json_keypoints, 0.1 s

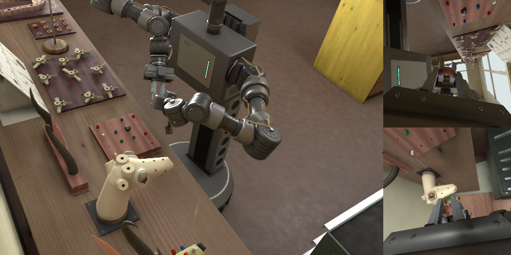R 422 96 265, 51 63 -59, -84 51 -18, 20. L 430 121 284, -38 -81 -44, 78 -54 32, 41. Base. Camera 1165 901 1162, -56 -46 -68, -72 68 13
{"right": {"points": [360.6, 20.4, 335.1, 438.3, 86.2, 268.5, 404.9, 106.3, 261.3]}, "left": {"points": [475.2, 218.4, 336.8, 453.5, 104.5, 293.5, 406.0, 137.0, 274.3]}, "base": [0.0, 0.0, 0.000]}

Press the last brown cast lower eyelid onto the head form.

{"right": {"points": [357.4, 16.7, 338.3, 435.1, 82.5, 271.8, 401.7, 102.7, 264.6]}, "left": {"points": [475.2, 218.3, 337.0, 449.6, 107.1, 292.1, 409.9, 134.3, 276.0]}}
